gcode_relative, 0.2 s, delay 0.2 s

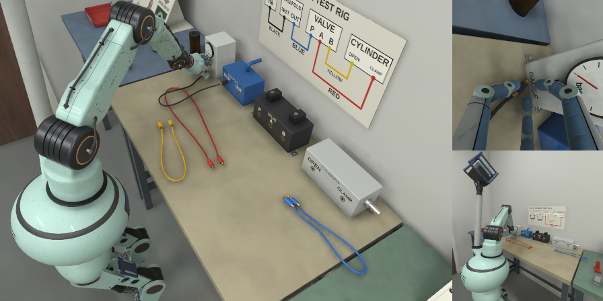R 559 490 36, 64 41 -65, 74 -56 37, 30, tips 0 -23 147, 20 11 147, -20 11 147. Base. Camera 62 -747 924, 31 61 -73, 90 -43 2

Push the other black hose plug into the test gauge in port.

G91 G1 X0.2 Y0.1 Z-6.9
